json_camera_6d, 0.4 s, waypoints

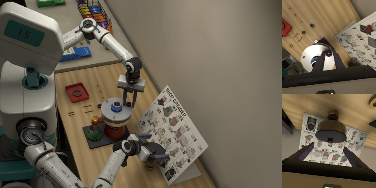R 80 252 1592, 62 9 78, -58 -62 53, 128. L -62 50 1702, -12 71 70, 98 19 -3, 34. Base. Camera 1434, 12 -71 -70
{"right": {"position": [0.080, 0.252, 1.592], "rotation": [-0.529, 0.780, 0.335, -0.577, -0.620, 0.532], "gripper": 0.128}, "left": {"position": [-0.062, 0.050, 1.702], "rotation": [0.157, -0.679, 0.718, 0.981, 0.193, -0.032], "gripper": 0.034}, "base": [0.000, 0.000, 0.000]}

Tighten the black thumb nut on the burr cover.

{"right": {"position": [0.080, 0.251, 1.593], "rotation": [-0.529, 0.780, 0.334, -0.578, -0.620, 0.531], "gripper": 0.128}, "left": {"position": [-0.062, 0.050, 1.702], "rotation": [0.259, -0.655, 0.710, 0.959, 0.264, -0.107], "gripper": 0.000}, "base": [0.000, 0.000, 0.000]}
